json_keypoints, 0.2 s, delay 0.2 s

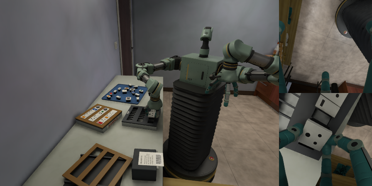R 486 -63 82, -23 -16 -96, -54 84 -2, 28, tips 0 -49 147, 6 6 145, -6 6 144. L 356 280 295, 0 0 -100, 0 -100 0, 142, tips 0 82 147, 71 -41 147, -71 -41 147. Base. Camera 1161 496 658, -62 -65 -43, -72 70 -1
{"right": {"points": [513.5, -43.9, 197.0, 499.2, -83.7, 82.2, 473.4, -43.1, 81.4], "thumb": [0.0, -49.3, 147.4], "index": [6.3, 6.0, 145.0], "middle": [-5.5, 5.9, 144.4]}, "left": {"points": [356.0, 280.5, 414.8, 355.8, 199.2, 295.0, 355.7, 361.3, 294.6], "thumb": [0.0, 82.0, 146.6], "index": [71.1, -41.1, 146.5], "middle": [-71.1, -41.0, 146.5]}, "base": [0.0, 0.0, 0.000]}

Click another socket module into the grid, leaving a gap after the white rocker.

{"right": {"points": [487.0, -58.0, 204.5, 494.4, -78.9, 85.4, 477.1, -50.8, 84.0], "thumb": [0.0, -27.9, 143.9], "index": [-4.8, -4.3, 136.8], "middle": [6.3, -4.3, 135.5]}, "left": {"points": [356.1, 280.5, 414.8, 355.9, 199.1, 294.9, 355.8, 361.2, 294.6]}, "base": [0.0, -0.1, 0.000]}
